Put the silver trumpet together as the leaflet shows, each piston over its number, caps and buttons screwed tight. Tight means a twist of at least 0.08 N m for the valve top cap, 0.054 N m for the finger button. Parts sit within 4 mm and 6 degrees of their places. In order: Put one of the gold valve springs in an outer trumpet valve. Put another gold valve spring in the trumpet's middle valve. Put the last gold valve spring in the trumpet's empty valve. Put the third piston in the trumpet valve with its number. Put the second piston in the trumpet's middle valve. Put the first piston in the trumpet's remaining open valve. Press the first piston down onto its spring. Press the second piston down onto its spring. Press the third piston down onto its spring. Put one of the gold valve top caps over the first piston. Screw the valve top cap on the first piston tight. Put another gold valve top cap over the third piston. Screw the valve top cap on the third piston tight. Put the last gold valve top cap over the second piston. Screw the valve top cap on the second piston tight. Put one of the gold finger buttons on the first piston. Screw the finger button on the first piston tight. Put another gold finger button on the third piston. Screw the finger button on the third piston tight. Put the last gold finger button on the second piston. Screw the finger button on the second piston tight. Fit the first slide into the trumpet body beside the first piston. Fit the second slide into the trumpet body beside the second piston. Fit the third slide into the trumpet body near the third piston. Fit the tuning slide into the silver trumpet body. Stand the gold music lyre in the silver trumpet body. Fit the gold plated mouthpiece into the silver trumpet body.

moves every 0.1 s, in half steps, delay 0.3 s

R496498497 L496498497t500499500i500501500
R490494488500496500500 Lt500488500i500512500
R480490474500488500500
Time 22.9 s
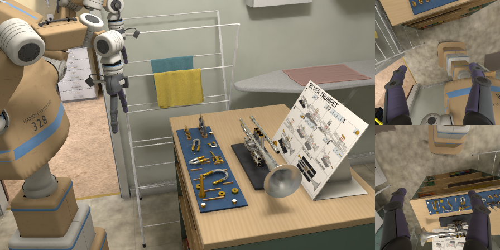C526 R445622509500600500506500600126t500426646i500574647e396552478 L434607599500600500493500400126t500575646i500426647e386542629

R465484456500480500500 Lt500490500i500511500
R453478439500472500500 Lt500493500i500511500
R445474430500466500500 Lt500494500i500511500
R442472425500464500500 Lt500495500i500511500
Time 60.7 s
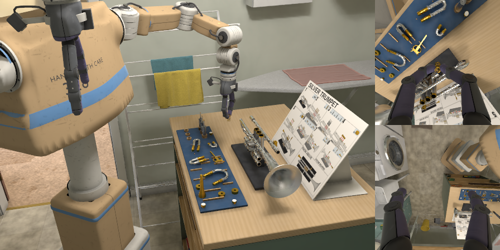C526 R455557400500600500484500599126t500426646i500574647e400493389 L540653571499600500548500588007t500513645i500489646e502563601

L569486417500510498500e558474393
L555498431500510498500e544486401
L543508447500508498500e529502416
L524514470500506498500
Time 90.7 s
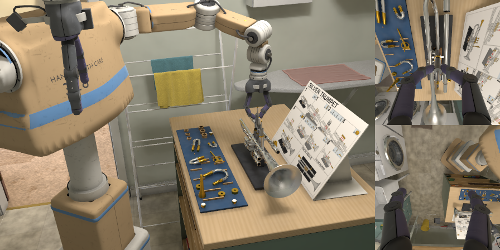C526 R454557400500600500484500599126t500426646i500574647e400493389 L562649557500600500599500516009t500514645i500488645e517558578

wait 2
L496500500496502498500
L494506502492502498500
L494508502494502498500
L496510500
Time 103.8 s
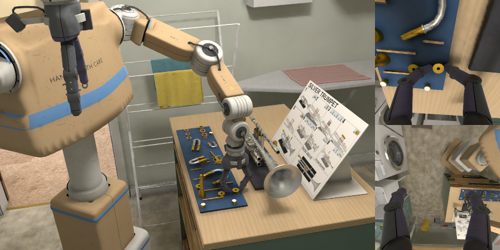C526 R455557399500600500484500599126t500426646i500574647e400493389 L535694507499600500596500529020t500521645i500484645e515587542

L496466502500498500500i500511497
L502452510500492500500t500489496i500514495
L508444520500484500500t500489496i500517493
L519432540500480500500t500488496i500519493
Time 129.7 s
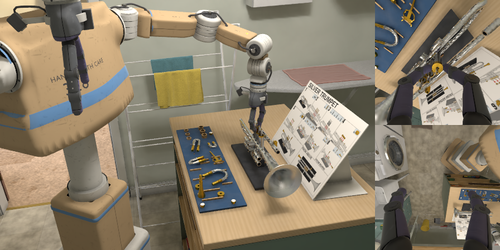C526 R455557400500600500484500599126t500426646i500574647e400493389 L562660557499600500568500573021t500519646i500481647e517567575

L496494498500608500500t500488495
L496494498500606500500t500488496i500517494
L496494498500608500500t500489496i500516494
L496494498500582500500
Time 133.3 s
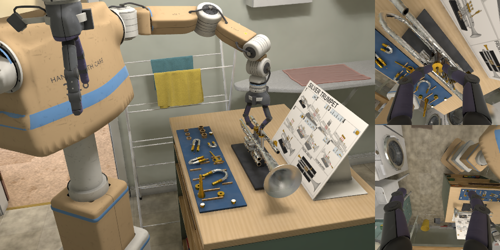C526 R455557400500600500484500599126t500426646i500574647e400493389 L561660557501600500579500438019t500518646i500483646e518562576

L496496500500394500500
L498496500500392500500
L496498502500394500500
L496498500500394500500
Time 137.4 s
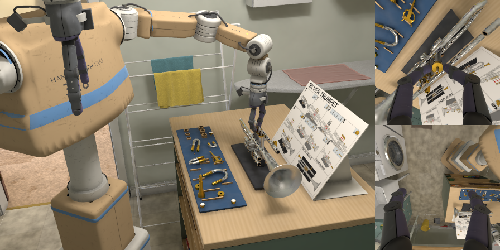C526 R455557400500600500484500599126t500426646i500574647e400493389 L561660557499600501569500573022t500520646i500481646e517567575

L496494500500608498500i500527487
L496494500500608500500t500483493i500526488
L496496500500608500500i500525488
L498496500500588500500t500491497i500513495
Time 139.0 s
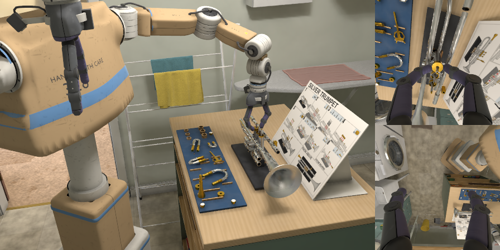C526 R455557400500600500484500599126t500426646i500574647e400493389 L562660557500600501581500559022t500520645i500481645e517566576

L494496498500498500500
L494496498500530500500t500497499i500504499
L496496500500572500500t500486494i500520492
L496496498500598500500t500478489i500531484
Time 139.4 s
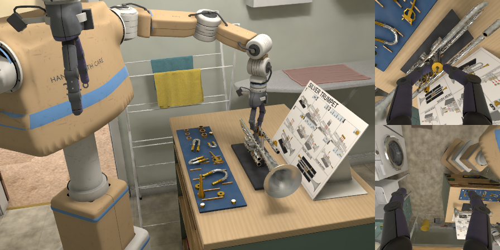C526 R455557400500600500484500599126t500426646i500574647e400493389 L562660557500600500556500583021t500519646i500481646e517567576

L496496498500606500500t500482491i500526487
L496494498500608500500t500482492i500525488
L496494498500606498500t500483494i500523490
L496496498500608498500t500484494i500522490
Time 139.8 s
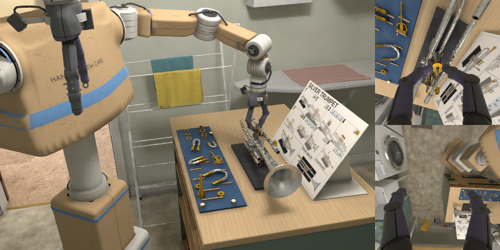C526 R455557400500600500484500599126t500426646i500574647e400493389 L561660557500600501591500541016t500517645i500484645e517565575

L496496504502606500500t500485494i500522490
L498498508502584500500t500489496i500519492
L500500510500540500500t500492497i500516494
Lt500498500i500510497
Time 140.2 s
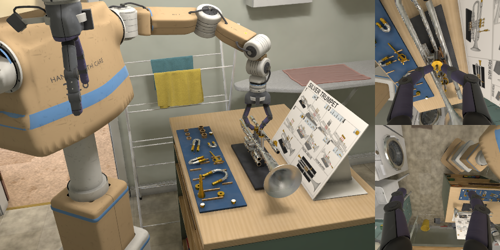C526 R454557399500600500484500599126t500426646i500574647e400493389 L561660556500600500589500455014t500515645i500484646e518562575

Li500509497
Lt500499500i500506498
L502506506502502498500t500501500i500505498
L500506506502506498500t500505501i500500501
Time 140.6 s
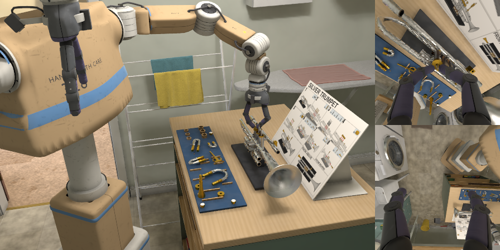C526 R454557399500600500484500599126t500426646i500574647e400493389 L561659556500600500580500440008t500511643i500486644e518561575

L500506506500482500500t500510503i500494502
L502504506500436500500t500512503i500492502
L500506506500404500500t500512503i500491502e500512496
L498502502500392500500t500508502i500493502
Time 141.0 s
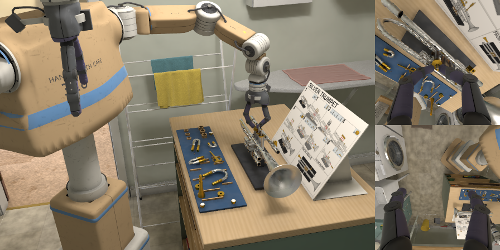C526 R454557399500600500484500599126t500426646i500574647e400493389 L561659556500600500582500442010t500512643i500486644e518562575

L494496500500390500500t500502501i500497501
L494494500502392500500t500499500i500500501
L494496500502392500500i500501500
L496498498500392500500
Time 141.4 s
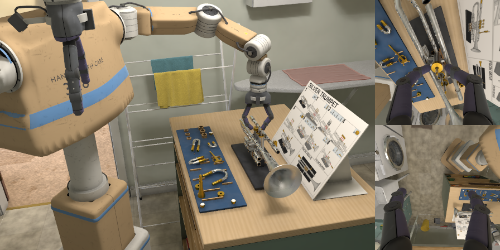C526 R455557400500600500484500599126t500426646i500574647e400493389 L562660557500600500600500502031t500525646i500477647e517564576

L498498500500412500500
L496496498500444500500
L494496498500478500500t500495500i500506500
L496496498500498500500
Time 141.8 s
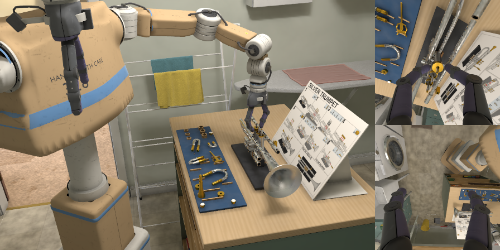C526 R455557400500600500484500599126t500426646i500574647e400493389 L562660557499600500564500577029t500523646i500477647e517567575

L496496500500530500500t500499500i500503499
L496496498500572498500t500495498i500509497
L496496498500598498500t500493497i500510496
L496496500500606500500t500490496i500513495
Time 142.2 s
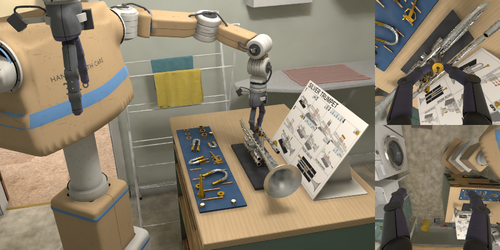C526 R455557400500600500484500599126t500426646i500574647e400493389 L561660557499600500559500581021t500519646i500482647e517567575

L496494500500606500500t500489496i500516494
L496496498500608500500t500489496i500516493e506480490
L496496500500608500500t500488496i500518493
L496496502500608498500
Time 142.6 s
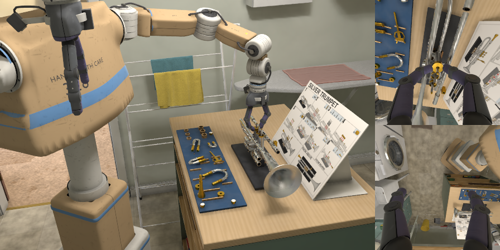C526 R455557400500600500484500599126t500426646i500574647e400493389 L561660557500600500597500523018t500518645i500484646e517565576

L498496504500586498500t500495498i500509497
L498496502500548500500t500501500i500501500
L498496500500494500500t500503500i500498500
L498496498500438500500t500503500i500497500
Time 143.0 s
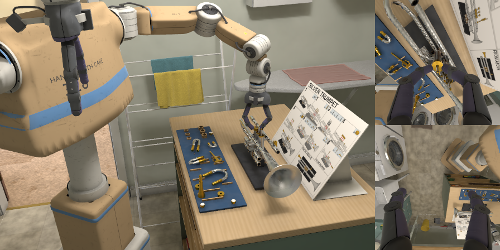C526 R454557399500600500484500599126t500426646i500574647e400493389 L561660557500600500585500448017t500517645i500484646e518561575

L496496498502404500500
L496498500502396500500t500501500
L496498500500392498500t500499500
L496496498500392498500t500499500i500499500
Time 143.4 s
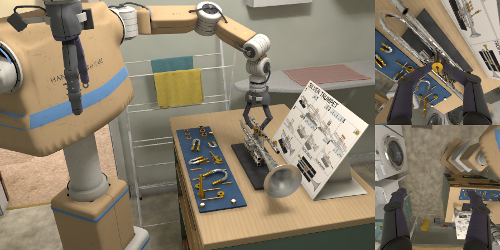C526 R455557400500600500484500599126t500426646i500574647e400493389 L562660557500600501596500473024t500521645i500480646e518563575

L496496500500392500500t500501500
L496496500500394500500i500499500
L496496498500412500500i500499500
L496496498500444500500i500499500
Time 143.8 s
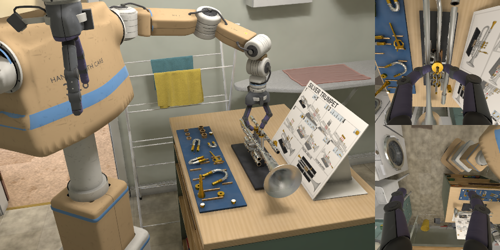C526 R455557400500600500484500599126t500426646i500574647e400493389 L561660557500600501591500542024t500520645i500480646e517566576

L496498498500478500500t500496500i500504500
L496496500500500500500
L496496500500530500500
L496496498500570500500t500496498i500507497
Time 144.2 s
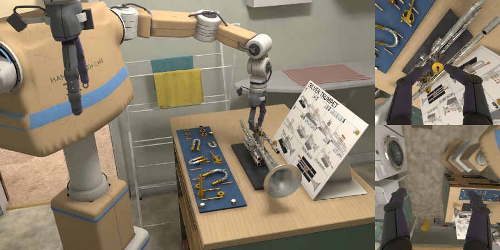C526 R455557400500600500484500599126t500426646i500574647e400493389 L561660557499600501556500583026t500522645i500479646e517568576

L496496498500598500500t500490496i500517493e504482492
L496496498500606500500t500485493i500524489
L496494500500608500500t500484493i500524489
L496494500500608500500i500524489
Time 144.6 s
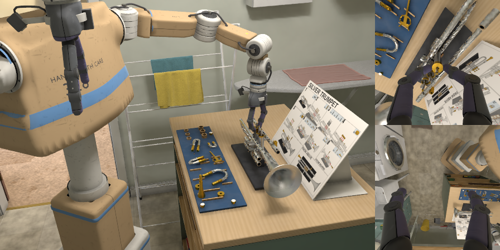C526 R455557400500600500484500599126t500426646i500574647e400493389 L562660557500600501581500559020t500519645i500483646e517566575

L496496500500606498500t500483494i500525489
L496498504500606498500t500485494
L500504506500582500500t500492498i500519492
L502506506500542500500t500494497i500516493
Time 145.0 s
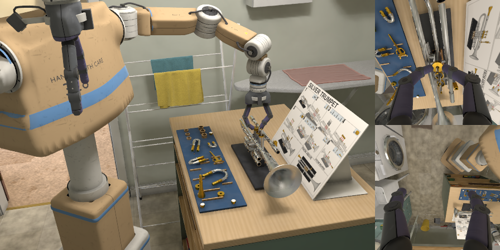C526 R454557400500600500484500599126t500426646i500574647e400493389 L561660556500600500599500483011t500513643i500486645e518562576

Lt500496499i500513495
Lt500498499i500510496
Lt500499500i500508497
Lt500500501i500506498
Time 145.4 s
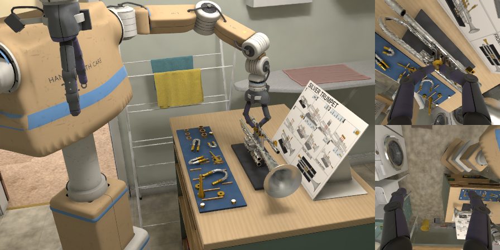C526 R454557399500600500484500599126t500426646i500574647e400493389 L561659557500600500580500440008t500512643i500487644e518561575

Lt500505502i500500501
Lt500510503i500493502
Lt500512503i500490502
Lt500514504i500489503
Li500491502
Lt500501500i500497500
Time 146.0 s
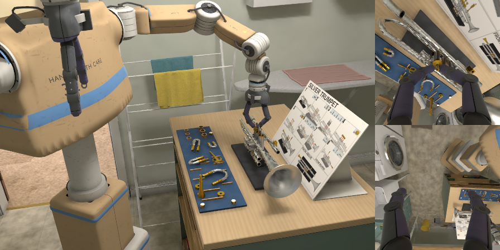C526 R454557399500600500484500599126t500426646i500574647e400493389 L561659557501600500580500439019t500519645i500483645e518561575

Li500500499
L494484498i500501500
L496466498i500501500
L494450494500494500500t500501500i500499500
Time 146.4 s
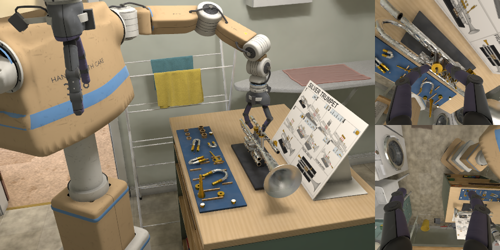C526 R455557400500600500484500599126t500426646i500574647e400493389 L562660557500600500580500440032t500525646i500476647e518561576

L488438486500486500500
L471448462500474500500
L449476431502462502500
L435504411502458502500e512506474
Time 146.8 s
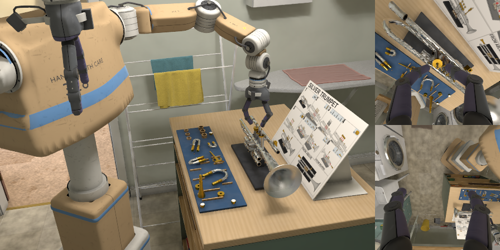C526 R455557400500600500484500599126t500426646i500574647e400493389 L561653556501600500582499442032t500524646i500476646e517556578

L430524405500460500500e513516466
L430536405498460500500e517528456
L432542407498462500500e517534444
L435548411500464500500
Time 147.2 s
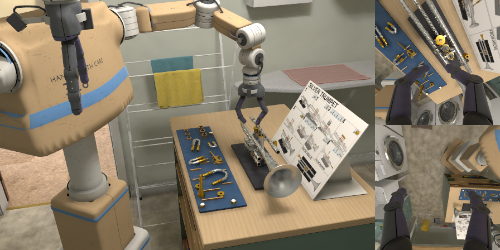C526 R454557400500600500484500599126t500426646i500574647e400493389 L549651539501600501595500469033t500525646i500475646e518557575

L437552413498464500500
L437558415498464500500
L441562421498464500500
L449564435500466500500
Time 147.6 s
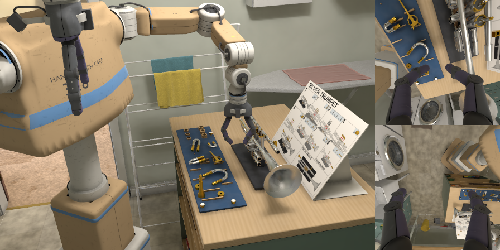C526 R455557400500600500484500599126t500426646i500574647e400493389 L535662519501600501600499497033t500525646i500475646e521565562

L461562451500470500500
L475552466498476500500
L488534486498486500500
L494518498498494500500
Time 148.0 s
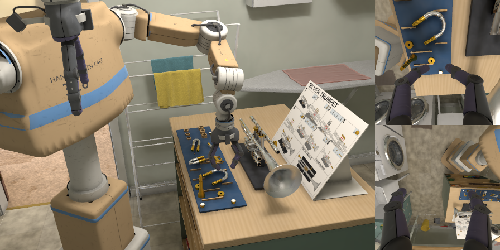C526 R454557399500600500484500599126t500426646i500574647e400493389 L525674506500600501598500519033t500525646i500475646e519577548

L498508502500496498500
hold
L498498500500500500500
L498498500
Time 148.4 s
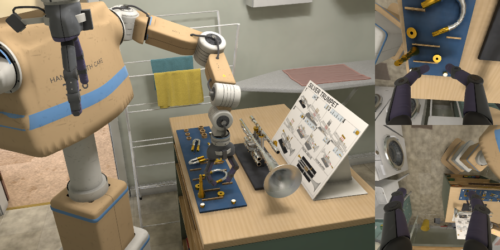C526 R454557399500600500484500599126t500426646i500574647e400493389 L523682502500600501596500528033t500525646i500475646e518581546

hold
hold
hold
hold
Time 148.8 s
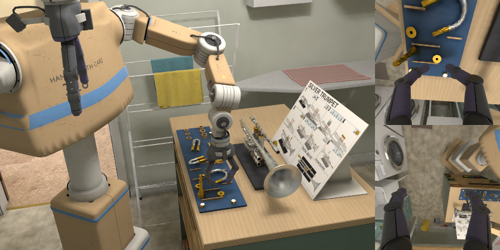C526 R454557399500600500484500599126t500426646i500574647e400493389 L523682502500600501596500529033t500525646i500475646e517582546

hold
L500498504
L500500504
hold
L498498502
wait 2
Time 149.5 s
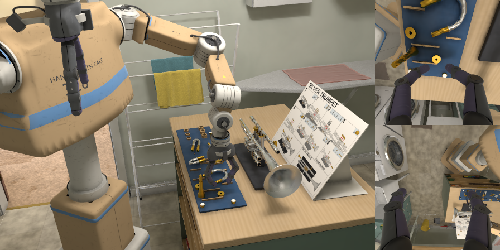C526 R454557399500600500484500599126t500426646i500574647e400493389 L523682503500600501596500529033t500525646i500475646e517582546

L496510502
L494526502
L492538502498500500500
L494540502
L496534502
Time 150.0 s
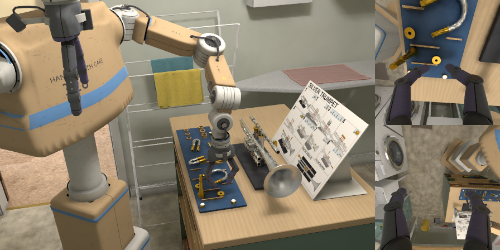C526 R454557399500600500484500599126t500426646i500574647e400493389 L523685503500600501596500529033t500525646i500475646e517584545

L498524502t500496500i500503500
L498512502t500495500i500504500
L496504502t500495500i500504500
Lt500496500i500504500
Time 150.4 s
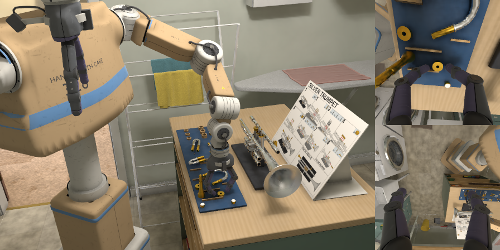C526 R454557399500600500484500599126t500426646i500574647e400493389 L522693503500600500596500529032t500524646i500476646e515588544

Lt500496499i500504499
Lt500485494i500521492
L496500500t500476489i500533483
Lt500481491i500527487
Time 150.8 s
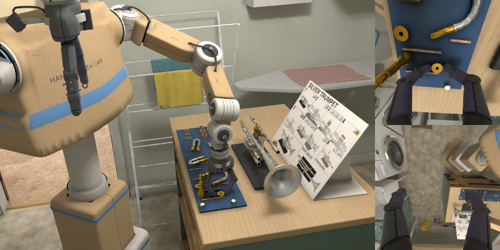C526 R454557399500600500484500599126t500426646i500574647e400493389 L522694503500600500596500529021t500519646i500482646e514588544

L498486500t500487495i500518493
L498470502t500488496i500517494
L504454508500494500500
L512446516500486500500t500489496i500517493
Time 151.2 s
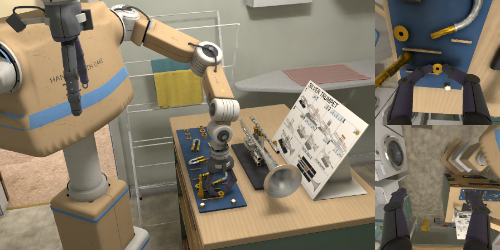C526 R454557399500600500484500599126t500426646i500574647e400493389 L522693503500600500596500529016t500517645i500484645e515588544

L528432530500480500500e519454534
L543424545500476500500
L551422557500474500500
L555424561500476502500
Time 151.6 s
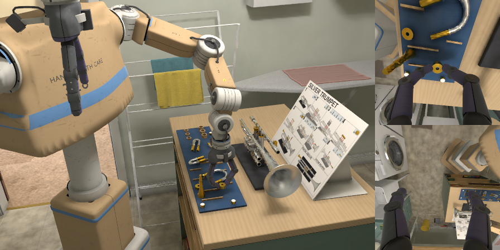C526 R454557399500600500484500599126t500426646i500574647e400493389 L527680507501600500592500540017t500517645i500483646e518581550

L561422563500476502500
L559426563502476500500
L561428565502474500500
L561432565500474500500e500456528
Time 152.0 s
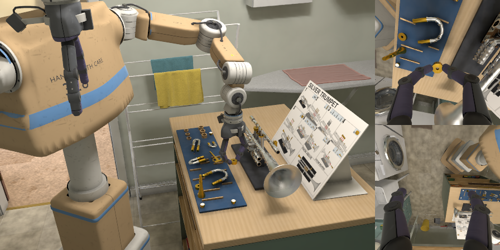C526 R454557400500600500484500599126t500426646i500574647e400493389 L538666519500600499584500554017t500517645i500483646e520570563

L561436565500474500500e502446516
L561440565502474500500e504446502
L557450559502472500500e504452492
L545466549502474500500
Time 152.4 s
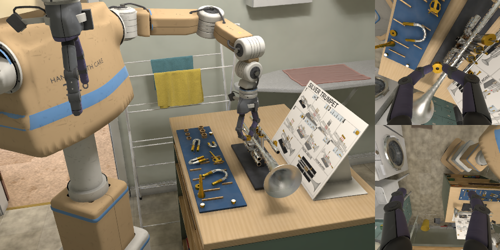C526 R455557400500600500484500599126t500426646i500574647e400493389 L552652533500600499572501569017t500517645i500483646e520560570

L531484531502480498500
L516500518502486498500
L504506508500492500500
L498502502500496500500
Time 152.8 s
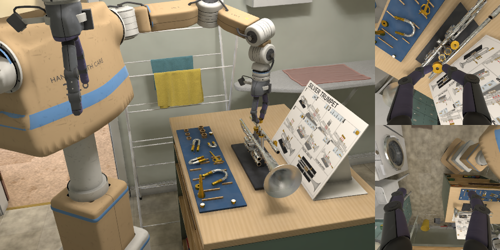C526 R455557400500600500484500599126t500426646i500574647e400493389 L563644544500600500557500582017t500517645i500483646e520554569

L498500500
hold
hold
hold
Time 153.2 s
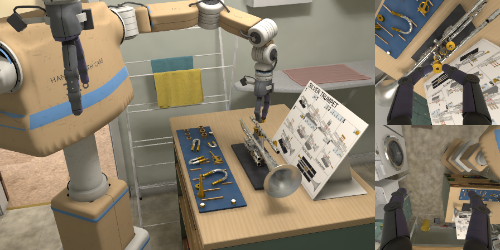C526 R455557400500600500484500599126t500426646i500574647e400493389 L564646545500600500555500584017t500517645i500483646e520555569

hold
hold
hold
L494496498
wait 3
L492510498498500498500
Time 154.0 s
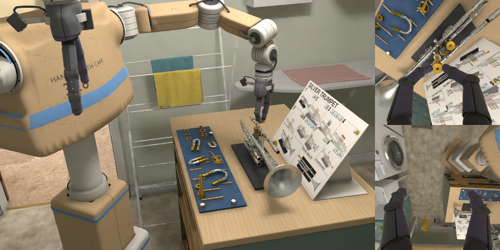C526 R455557400500600500484500599126t500426646i500574647e400493389 L564646545500600500555500584017t500517645i500483646e520555569

L490524498
L492530498498500498500
L496526498
L496522498
L496514498
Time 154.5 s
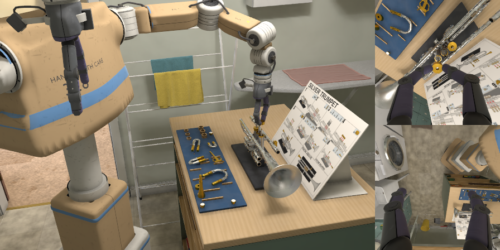C526 R455557400500600500484500599126t500426646i500574647e400493389 L563650544501600499555500584017t500517645i500483646e520557570

L496510500
L496506500
L496504500
hold
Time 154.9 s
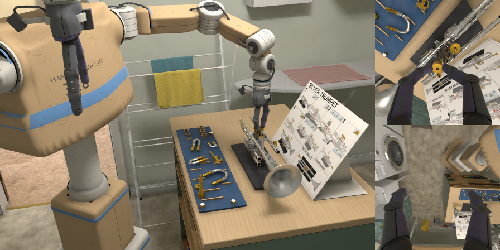C526 R455557400500600500484500599126t500426646i500574647e400493389 L563654544501600499555501584017t500517645i500483646e520560569

hold
hold
L496496500
L496490500
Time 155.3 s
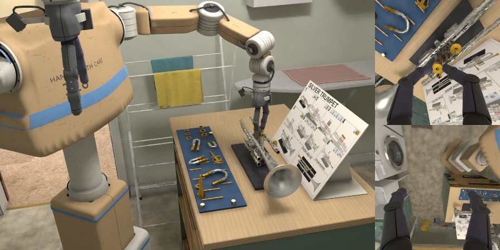C526 R454557400500600500484500599126t500426646i500574647e400493389 L563655544501600499555500584017t500517645i500484645e520560569

hold
hold
hold
L496494500500500498500
L498494502
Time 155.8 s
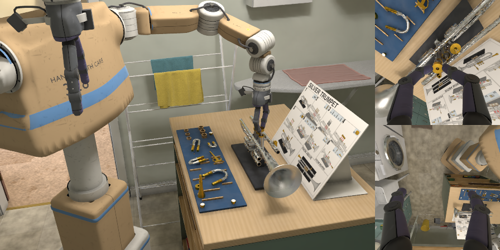C526 R455557400500600500484500599126t500426646i500574647e400493389 L563654544501600499555501584017t500517645i500484645e520560569

L498500502
L498504500
L496504500
L496500500
